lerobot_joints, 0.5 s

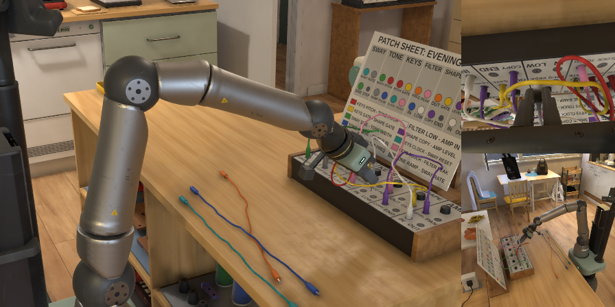R joints -7 7 -17 106 20 25 -24, 618 -67 111, 70 0 -72, 1 100 0, 10. Torso joints 269. Base. Camera -234 -982 677, 45 80 -39, 87 -49 0
{"j1.pos": -6.8, "j2.pos": 6.8, "j3.pos": -17.1, "j4.pos": 105.9, "j5.pos": 20.1, "j6.pos": 25.0, "j7.pos": -23.7, "grip.pos": 9, "t1.pos": 269.4, "forward.pos": 0.0, "left.pos": 0.0, "turn_left.pos": 0.0}

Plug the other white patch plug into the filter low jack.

{"j1.pos": -11.0, "j2.pos": 8.6, "j3.pos": -21.8, "j4.pos": 105.5, "j5.pos": 23.8, "j6.pos": 24.1, "j7.pos": -26.7, "grip.pos": 0, "t1.pos": 269.4, "forward.pos": 0.1, "left.pos": 0.0, "turn_left.pos": 0.0}
